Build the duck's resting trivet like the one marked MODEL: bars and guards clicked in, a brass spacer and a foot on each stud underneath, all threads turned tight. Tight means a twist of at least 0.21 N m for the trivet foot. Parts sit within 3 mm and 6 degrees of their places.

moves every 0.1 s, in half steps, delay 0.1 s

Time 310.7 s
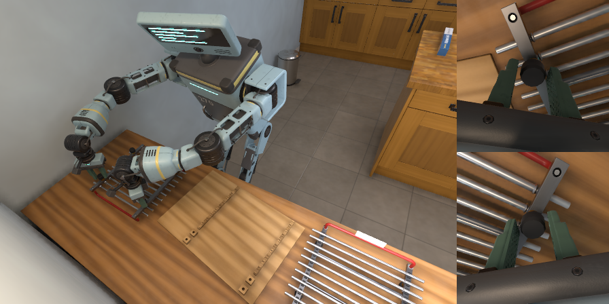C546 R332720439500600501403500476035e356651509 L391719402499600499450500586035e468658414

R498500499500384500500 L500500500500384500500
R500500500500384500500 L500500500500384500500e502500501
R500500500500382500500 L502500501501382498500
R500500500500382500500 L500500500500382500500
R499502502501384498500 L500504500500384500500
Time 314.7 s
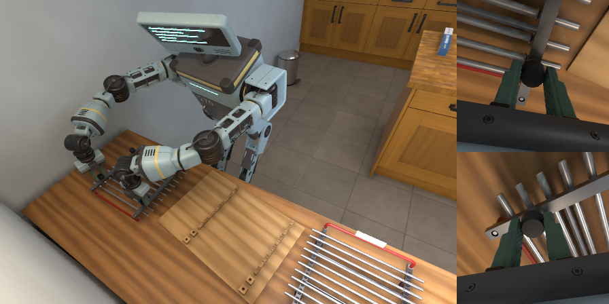C546 R332720439500600501578500562026e357648509 L392719402500600499582499442027e468657414

R498500499500608500500 L500500500500608500500
R498500499500568500500 L498500499502568501500
R500500500500524500500 L498500499502526501500
R500500500500504500500
hold
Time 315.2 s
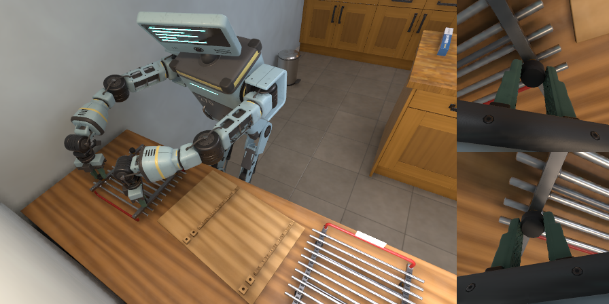C546 R332720439500600501600500504026e357647508 L392719402500600499531499405027e468657414

R500500500500492500510 L500500500500490500510
R500500500500450500509 L498500499500450500508e500494500
R500500500500406500500 L498500499502406501500
R500500500500388500500e501498498 L500500500502386501500
R498500499500384500500 L502500501500384500500
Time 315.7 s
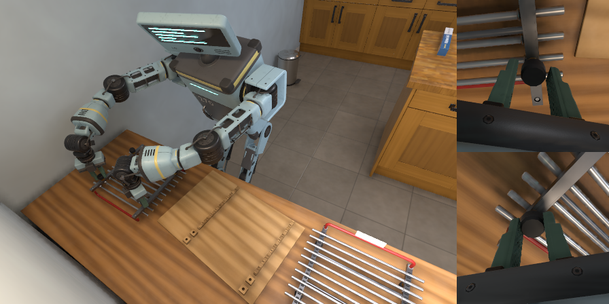C546 R332720439500600501587500549026e357648509 L391719401500600499571500430035e468657414

R498500499500382500500 L500500500500384500500
R500502500500382500500 L500500500501382498500e499498502
R500502500500384500500 L500500500501382498500
R502500501500384500500 L499500502500384500500
R500500500500382500500 L500500500500384500500e501500498
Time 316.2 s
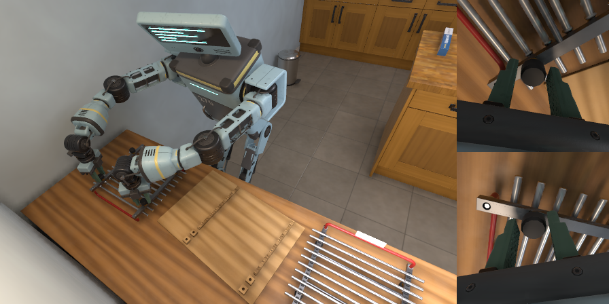C546 R332720439500600501485499599035e357649509 L391719402500600499591501542035e468657414

R500500500500382500500 L501500498500382500500
R500500500500384500500 L500500500501382498500
R500500500500384500500 L500500500503382499500e499500502
R500500500500382500500 L499500502500384500500
R500500500500382500500 L500500500500384500500
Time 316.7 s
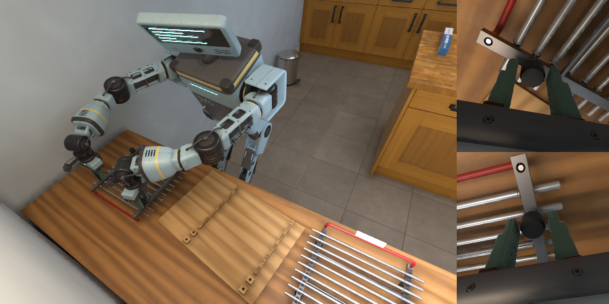C546 R332720438500600501405499530035e356650509 L391719402500600499502501600035e468657414

R500500500500382500500 L500500500500382500500
R500502500500384500500 L501500498501382498500e501498503
R500500500500384500500 L500500500501384498500
R500500500500382500500 L500500500500384500500
R500500500500382500500 L502502501500382500500e503502499
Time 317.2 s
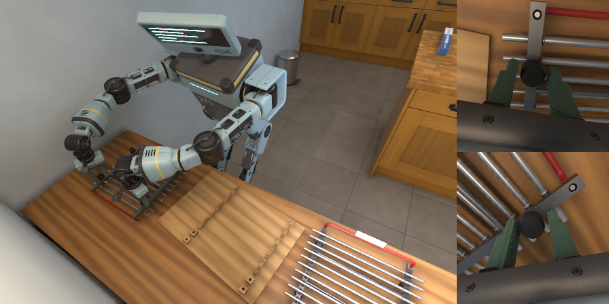C546 R332720439499600501430500428035e356651510 L391719402500600499412500547035e468658414

R500500500500384500500 L502500501500382500500
R500500500500384500500 L500500500500384500500
R499502502501382498500 L500502500502384501500e499502497
R500500500500382500500 L498500499500382500500
R501500498500384500500 L500498500501382498500
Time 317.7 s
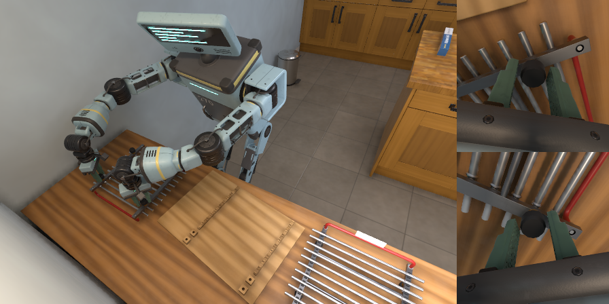C546 R332720439500600500533500406035e356652510 L391719401500600499419499442035e468659414

R500500500500384500500e501494496 L501500503500384500500
R500500500500390500500 L500500500500392500500
R500498500500432500500 L501500498500432500500
R502502501502476501500 L500502500500476500500
R500500500 L500500500500496500500
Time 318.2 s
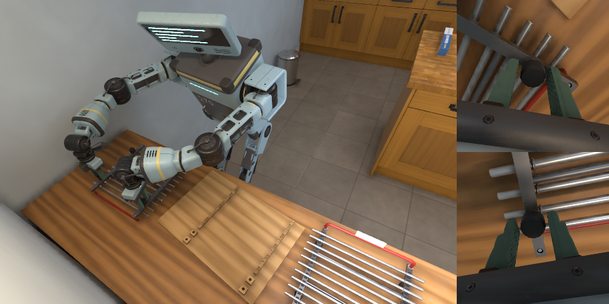C546 R332720439500600501588501453035e356652510 L392719402500600499480499402035e468660414

hold
R500500500500510500465 L500500500500508500465
R500500500500550500500 L500500500500550500500e499492497
R500502500500592500500 L500500500500594500500
R500500500500612500500 L498500499499614502500
